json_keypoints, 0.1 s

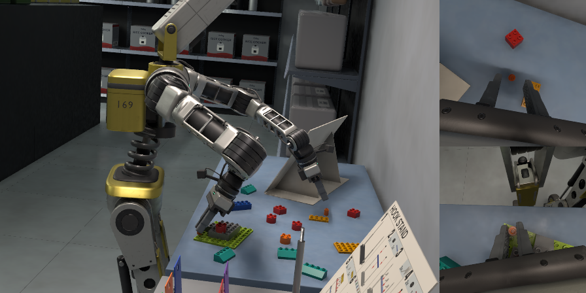R 168 -165 35, -50 -4 -86, -8 100 0, 14. L 586 94 71, 50 -6 -86, -11 -99 0, 39. Base. Camera 90 -1806 675, 7 97 -23, 100 -5 7
{"right": {"points": [227.8, -160.8, 138.9, 169.0, -182.1, 35.0, 166.4, -148.0, 35.1]}, "left": {"points": [525.7, 100.6, 174.8, 582.4, 64.3, 71.1, 589.2, 123.3, 71.2]}, "base": [0.0, 0.0, 0.000]}

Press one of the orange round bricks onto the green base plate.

{"right": {"points": [227.8, -160.8, 134.9, 168.5, -175.2, 31.1, 167.0, -154.9, 31.1]}, "left": {"points": [525.8, 100.8, 174.7, 582.5, 64.6, 71.1, 589.3, 123.6, 71.2]}}
